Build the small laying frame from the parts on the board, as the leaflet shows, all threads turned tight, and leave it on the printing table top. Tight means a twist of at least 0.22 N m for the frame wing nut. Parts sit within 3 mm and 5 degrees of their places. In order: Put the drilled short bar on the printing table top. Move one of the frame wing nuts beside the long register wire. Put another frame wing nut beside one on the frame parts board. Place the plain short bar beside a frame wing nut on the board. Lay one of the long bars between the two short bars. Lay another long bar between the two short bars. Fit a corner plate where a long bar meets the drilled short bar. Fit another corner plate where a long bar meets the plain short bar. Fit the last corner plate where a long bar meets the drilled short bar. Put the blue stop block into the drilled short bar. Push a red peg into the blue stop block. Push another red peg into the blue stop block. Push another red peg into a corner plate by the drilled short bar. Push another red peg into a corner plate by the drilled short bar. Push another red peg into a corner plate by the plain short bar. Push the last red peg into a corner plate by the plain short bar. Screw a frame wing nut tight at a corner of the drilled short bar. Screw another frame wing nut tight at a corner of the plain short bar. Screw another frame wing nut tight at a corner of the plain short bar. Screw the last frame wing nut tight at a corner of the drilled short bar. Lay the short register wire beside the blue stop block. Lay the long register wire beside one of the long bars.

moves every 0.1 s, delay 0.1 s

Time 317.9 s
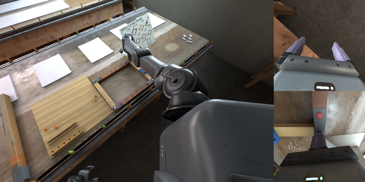C561 R486689441500600500437500578003e510608359 L425727206500600500488500401094e507658171 E417560

R499500499500509500500
R499500499500465501500
R499500499500445500500
R499500499500440500500
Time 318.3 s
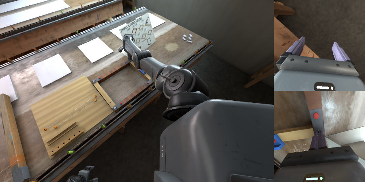C561 R486689441500600500418500557017e512614357 L425727206500600500489500401094e507658171 E417560

R501500500500440500500
R501500501500441500500
R500500501500442500500
R500500500500442500500
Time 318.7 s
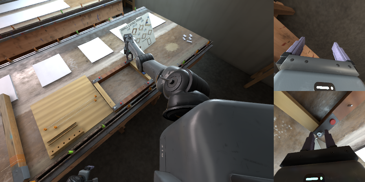C562 R486689441500600500405500470036e516616357 L425727206500600500488500401094e507658171 E417560

R500500500500442500500e508485511
R500500500499442500500
R500499501499442500500
R499500500500442501464e501488506
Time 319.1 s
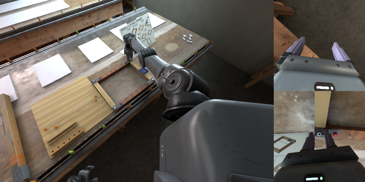C562 R486689441500600500464500407036e518608362 L425728206500600500488500401094e507658171 E417560

R500500499500442501500e502498502
R501501499500450500500e501503499
R500500500500491500500
R499500500500535500500e499516492
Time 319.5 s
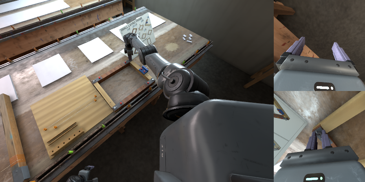C562 R486689441500600500512500401003e519609362 L425727206500600500488500401094e507658171 E417560

R499500499500556500500
R499500500500560500500
R499500500500560500500
R499500500500560500500
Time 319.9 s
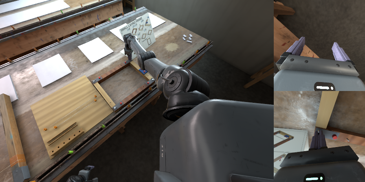C562 R486689441500600500439500421003e517616358 L425727206500600500488500401094e507658171 E417560

R499500500500560500500
R499501500500560501500
R499501500500560501500
R499500500500559500500e490486504
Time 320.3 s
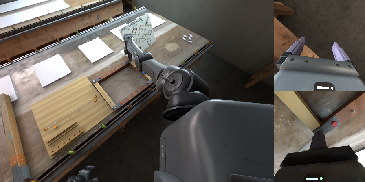C562 R486689441500600500400500499003e513614357 L425727206500600500488500401094e507658171 E417560

R500500500500559500500
R500500500500560501500e494483506
R500500500500560500500e498489504
R500500500500551500533e500498501
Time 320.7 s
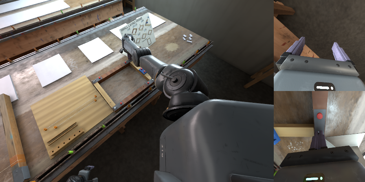C561 R486689441500600500437500578003e510608359 L425727206500600500488500401094e507658171 E417560

R500500500500509500500
R500500500500465500500e505517494
R500500500500445500500
R500500500500441500500
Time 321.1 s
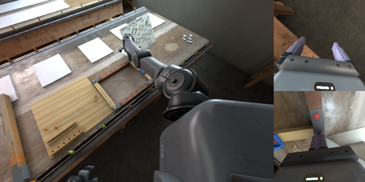C561 R486689441500600500418500557015e512613357 L425727206500600500489500401094e507658171 E417560

R500500500500441500500
R501500500500442500500
R501501500500442500500
R500500500500442500500
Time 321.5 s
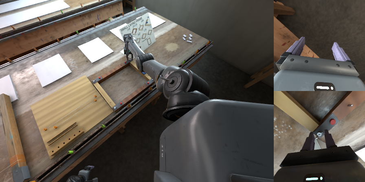C562 R486689441500600500408500460036e517616357 L425727206500600500489500401094e507658171 E417560

R500500501500442500500
R499500501500442500500
R499499500499442500500
R500500499499441500464
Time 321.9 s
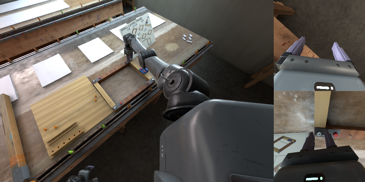C562 R486689441500600500464500407036e519609361 L425727206500600500488500401094e507658171 E417560

R500500500500442501500e501491504
R501500500500446500500e501502500
R500500499500467500500
R500500500500489500500
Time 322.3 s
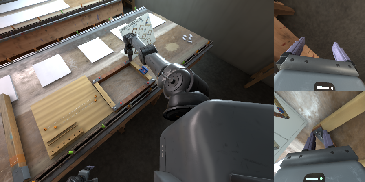C561 R486689441500600500535500406015e519608362 L425727206500600500488500401094e507658171 E417560

R500500501500498500500
hold
hold
hold
R500501500500525500506e500510495
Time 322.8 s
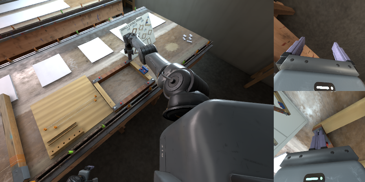C562 R486689441500600500537500407003e519607363 L425727206500600500488500401094e507658171 E417560

R500501500500549500500
R500501500500557500500
R500500500500558500500
R500500500500558500500
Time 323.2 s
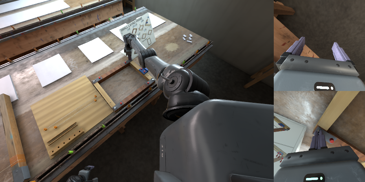C562 R486689441500600500470500405003e518614359 L425727206500600500488500401094e507658171 E417560

R500500499500558500500
R500500499500558500500
R500500499500558500500
R500500499500557501500
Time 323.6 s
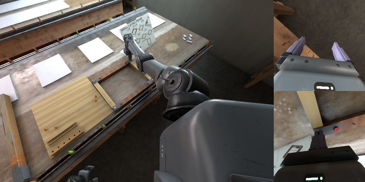C561 R486689441500600500407500463003e514615357 L425727206500600500488500401094e507658171 E417560

R500500499500557501500
R500500499499558500500
R500500499499558500500e494481507
R500500499500558500500e498493503
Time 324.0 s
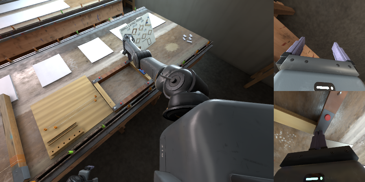C561 R486689441500600500412500547003e510608359 L425727206500600500489500401094e507658171 E417560

R500500499500558501500e500498502
R500500499500557501500e500498501
R500500499500557500500e500499502
R499500499499558500500e500500500
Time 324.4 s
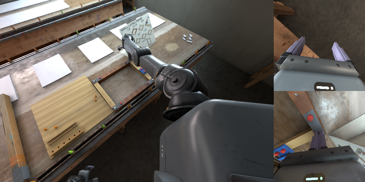C561 R486689441500600501480499598003e510608359 L425727206500600500488500401094e507658171 E417560

R499500499500554500500e501503501
R500500500500534500500
R500500500500513500506
hold
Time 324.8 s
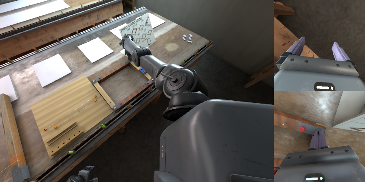C561 R486689441500600500540500592005e510607359 L425727206500600500489500401094e507658171 E417560

hold
hold
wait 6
R500500500500501501515
hold
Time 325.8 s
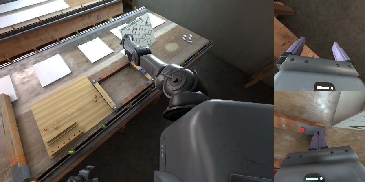C562 R486689441500600500540500592005e510607359 L425727206500600500488500401094e507658171 E417560

hold
hold
hold
hold
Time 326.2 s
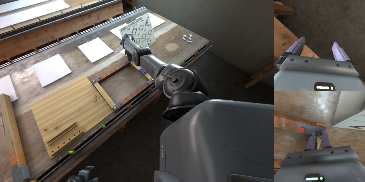C562 R486689441499600500541500591020e510608359 L425727206500600500488500401094e507658171 E417560

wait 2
R500498500 L500498500
R500492500e501495499 L500492500e500492500
R500484500e501485500 L500484500e500483500
R501478501e500479500 L499478501e500479500
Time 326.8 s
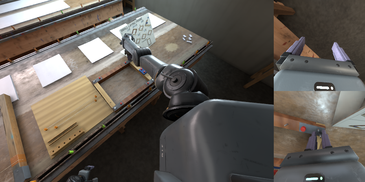C560 R483675450499600500541500591020e508595368 L423713215500600500489500401094e505645180 E417560

R500474500e499482499 L500474501e501480501
R500475500e499482498 L500475500e501480500
R500479500e500481500 L500479500e500480500
R500481500e500480500 L500481499e500480500
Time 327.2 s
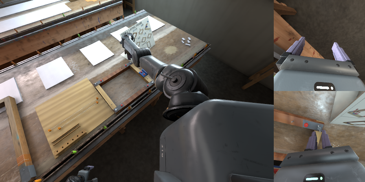C560 R484677444499600500542500591020e508598362 L422715210500600500488500401094e504648174 E417560

R500481500e500480500 L500482500e500480500
R500482500e500479500 L500482500e500480500
R500487500e501478502 L500486500e499480500
R500494500e501485502 Le499487500
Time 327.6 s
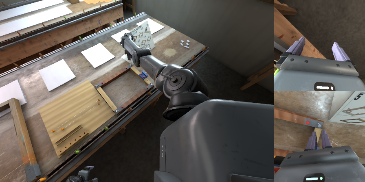C560 R482675450499600500541500591020e506595368 L421713215500600500488500401094e503645180 E417560

L500499500
hold
R500499500
hold
